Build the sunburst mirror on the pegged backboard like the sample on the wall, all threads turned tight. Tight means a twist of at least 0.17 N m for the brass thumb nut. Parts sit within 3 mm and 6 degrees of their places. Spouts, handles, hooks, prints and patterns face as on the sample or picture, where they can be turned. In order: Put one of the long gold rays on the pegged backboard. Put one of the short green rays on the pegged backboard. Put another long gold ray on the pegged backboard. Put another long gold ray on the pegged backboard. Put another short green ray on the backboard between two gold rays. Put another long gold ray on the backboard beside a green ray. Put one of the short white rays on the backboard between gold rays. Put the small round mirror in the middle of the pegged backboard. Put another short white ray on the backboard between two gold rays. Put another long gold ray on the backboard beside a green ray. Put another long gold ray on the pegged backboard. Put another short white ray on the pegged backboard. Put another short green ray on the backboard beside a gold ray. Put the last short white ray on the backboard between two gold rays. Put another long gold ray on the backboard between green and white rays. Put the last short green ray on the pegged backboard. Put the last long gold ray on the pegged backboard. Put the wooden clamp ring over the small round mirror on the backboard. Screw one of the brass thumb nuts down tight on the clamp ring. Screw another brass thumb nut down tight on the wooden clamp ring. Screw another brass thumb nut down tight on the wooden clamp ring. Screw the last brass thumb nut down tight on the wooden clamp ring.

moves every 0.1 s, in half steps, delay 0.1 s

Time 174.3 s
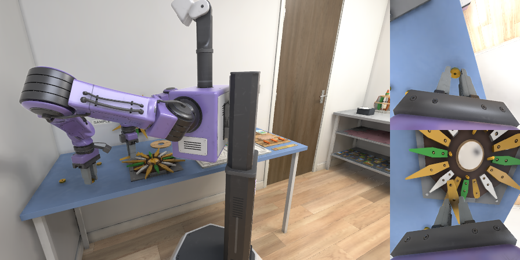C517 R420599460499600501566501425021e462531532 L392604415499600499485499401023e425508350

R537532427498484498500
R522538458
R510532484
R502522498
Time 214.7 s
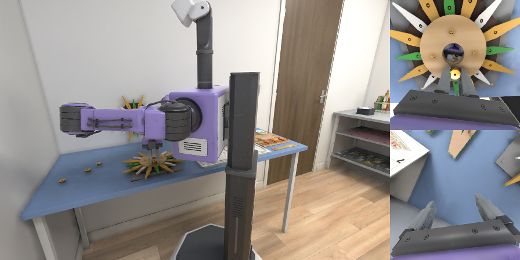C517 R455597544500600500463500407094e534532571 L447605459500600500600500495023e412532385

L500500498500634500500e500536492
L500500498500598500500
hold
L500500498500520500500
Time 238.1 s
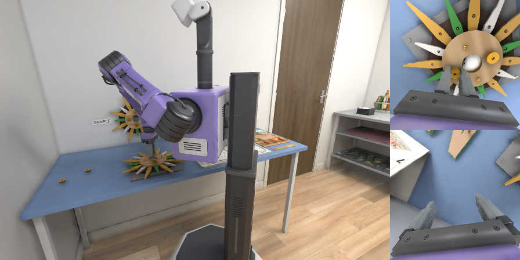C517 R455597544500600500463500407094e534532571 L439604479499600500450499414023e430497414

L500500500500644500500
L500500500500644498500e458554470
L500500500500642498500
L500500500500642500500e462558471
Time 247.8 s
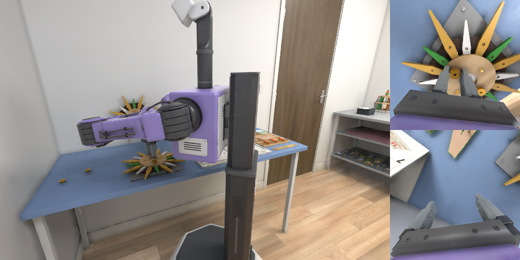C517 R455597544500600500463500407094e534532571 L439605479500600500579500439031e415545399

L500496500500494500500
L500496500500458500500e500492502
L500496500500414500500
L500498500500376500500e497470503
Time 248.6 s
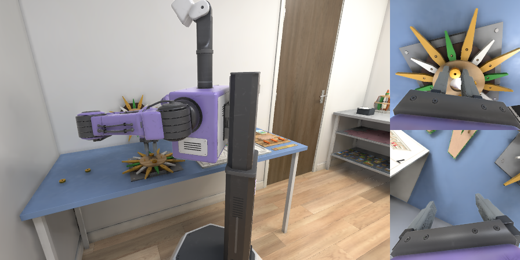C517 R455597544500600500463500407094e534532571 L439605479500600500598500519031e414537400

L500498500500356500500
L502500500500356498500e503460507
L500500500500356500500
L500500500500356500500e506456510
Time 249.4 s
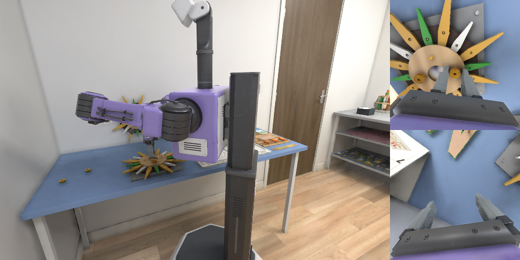C517 R455597544500600500463500407094e534532571 L439605479500600501477499597031e416522403

L500500498498356500500e515452516
L500498500498356500500
L500500498500356500500e519454517
L500500500500356500500
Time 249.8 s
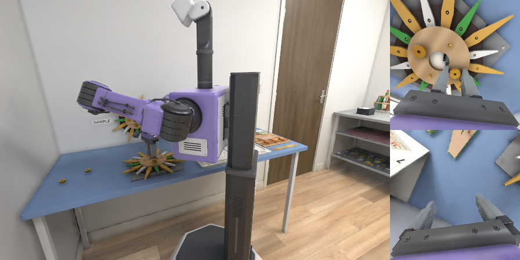C517 R455597544500600500463500407094e534532571 L439604479500600500409500542031e419513406

L500500498500358500500
L500498500500358498500e530448523
L500498500500356500500
L500500500500356500500e535452525
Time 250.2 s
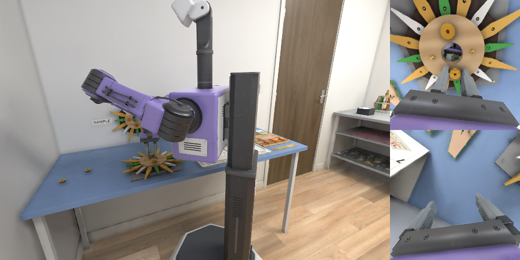C517 R455597544500600500463500407094e534532571 L439605479500600500403500474031e424505410

L500500500500356500500
L500500500500356500500e543454528
L500498500500356498500
L500500500500358500500
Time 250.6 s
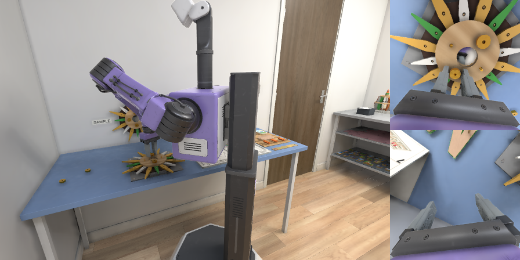C517 R455597544500600500463500407094e534532571 L439605479499600500461500408031e431497414

L498500500500366500500e551460530
L500500500500404500500
L500498500500456500486
L500500498500528500500
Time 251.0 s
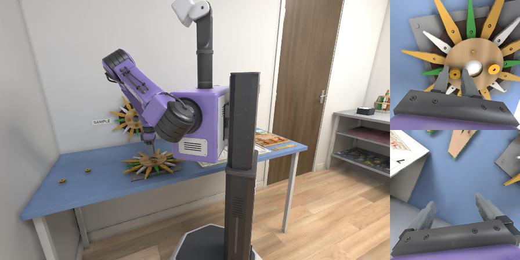C517 R455597544500600500463500407094e534532571 L439605479500600500519500402031e437492419

L500500498500586500500e462526477
L500500500500624500500
L500500500500640500500
L500500500500644500493e446550465
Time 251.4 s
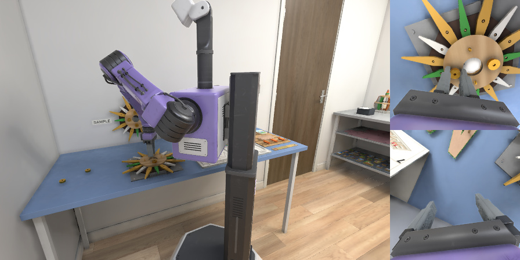C517 R455597544500600500463500407094e534532571 L439605479499600500476499403024e431496415

L500500500500644500500
L500500500500642500500e452558466
L500500500500642500500
L500500500500642500500e464558471
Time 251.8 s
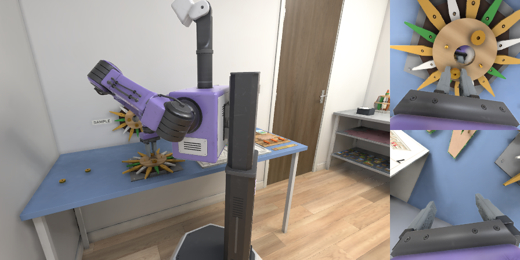C517 R455597544500600500463500407094e534532571 L439605479499600500413499450024e424505410

L500500500500644500500
L500500500500644500500e471556475
L500500500500644500500
L500500500500644500500e476554478
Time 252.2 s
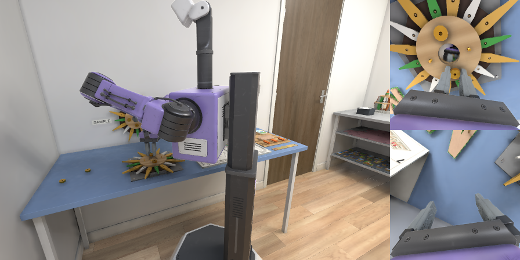C517 R455597544500600500463500407094e534532571 L439605479500600500404499528024e419513406

L500500500500642500500
L502500500500644500500e483552484
L502500500500644500500
L502500500500644500500e487554485
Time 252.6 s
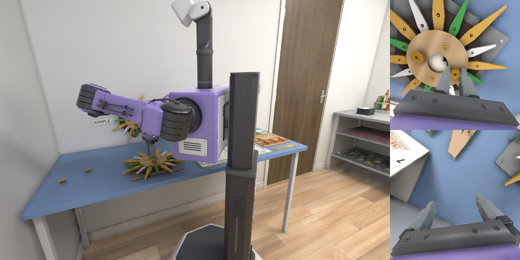C517 R455597544500600500463500407094e534532571 L438605479500600500453500588024e416522403

L502500500500644500500
L502500498500642500500e492552490
L500500498500642500500
L500500498500644500500e494548488
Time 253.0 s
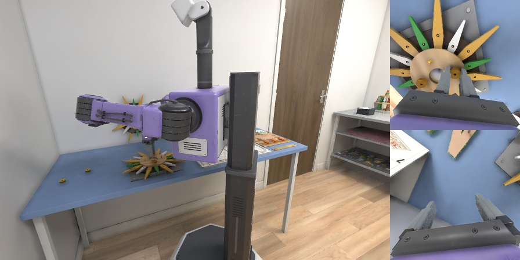C517 R455597544500600500463500407094e534532571 L439605479500600500530500595024e414529401

L500500498500644500500
L500500498500644500500e498546491
L500500498500644500500
L500500498500644500500e501548494
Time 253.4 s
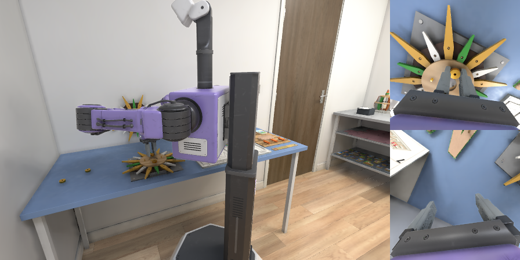C517 R455597544500600500463500407094e534532571 L439605479500600500590500544024e414536400

L500500498500644500500
L500500498500642500500e503544495
L500500498500636500500
L500500498500598500500
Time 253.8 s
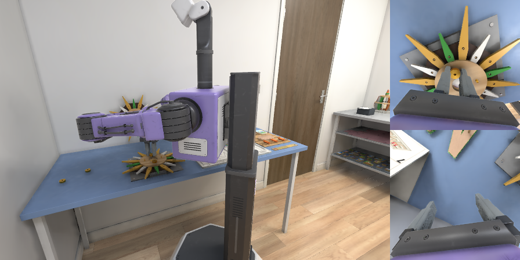C517 R455597544500600500463500407094e534532571 L439605479500600500594500466024e414543399

L500500498500556500500
hold
hold
hold
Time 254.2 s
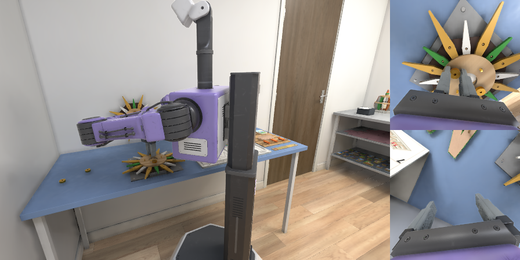C517 R455597544500600500463500407094e534532571 L439605479500600499577500437024e415545399

hold
L498500498500496500510
L498500498500488500508e500504498
L500500498500450500500
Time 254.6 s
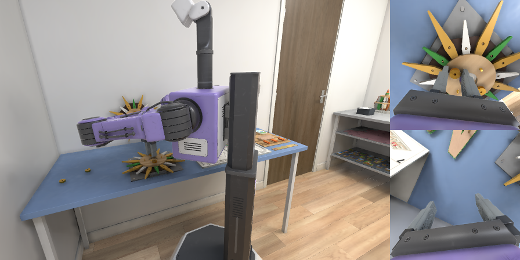C517 R455597544500600500463500407094e534532571 L439605479500600499578500438032e415545399

L502500500500406500500e498480502
L502500502500372500500
L500500500500356500500e497464503
L500498500500354500500
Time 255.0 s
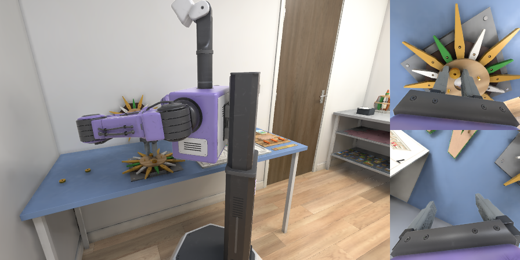C517 R455597544500600500463500407094e534532571 L439605479500600500600500491032e414540399

L500500498500352500500e498458502
L500500500500352500500
L500500500500352500500e502456509
L500498502500352500500
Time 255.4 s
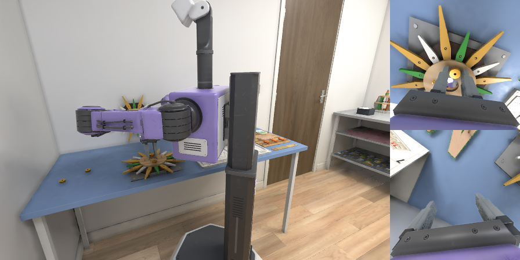C517 R455597544500600500463500407094e534532571 L439605479500600500574500567032e414533400

L500498500500352500500e503458505
L500498500500352500500
L500500500500352498500e506454508
L500500500500352498500e509452512
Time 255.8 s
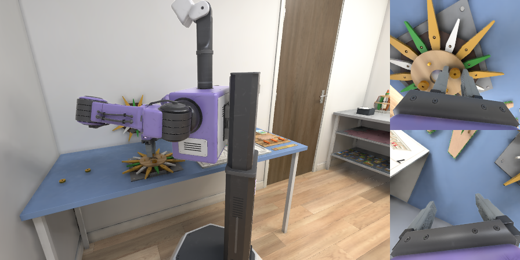C517 R455597544500600500463500407094e534532571 L439605479500600500500500600032e415526402

L500500500500352500500
L500500500498352500500e514452518
L500500498498352500500
L500500498500352500500e517452514
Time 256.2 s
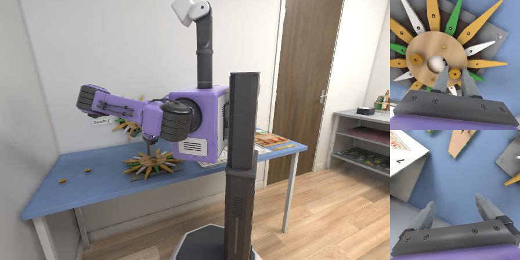C517 R455597544500600500463500407094e534532571 L439605479500600500427500568032e417517405

L500498500500352500500
L500498500500352500500e524450520
L500500500500352500500
L500500500500352500500e531448524
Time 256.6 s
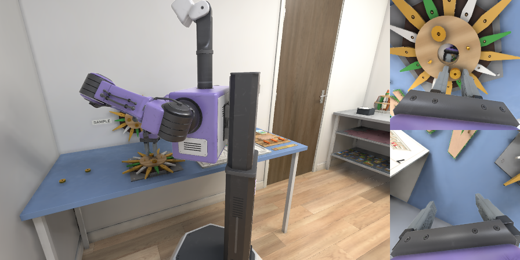C517 R455597544500600500463500407094e534532571 L439605479499600500400499492032e421509408

L500500500500352500500
L500500500500352498500e537448527
L500500500500352498500
L500500500500352500500e544452531
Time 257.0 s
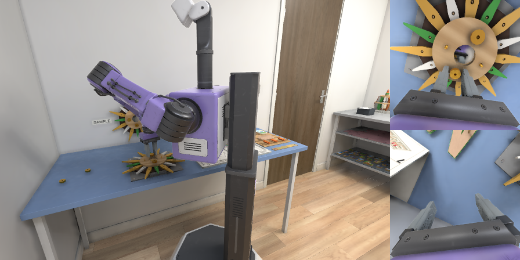C517 R455597544500600500463500407094e534532571 L439605479500600500439500421032e427500413

L500498500500352500500
L500498500500352500500
L500498500500360500500e554460531
L498500498500400500500
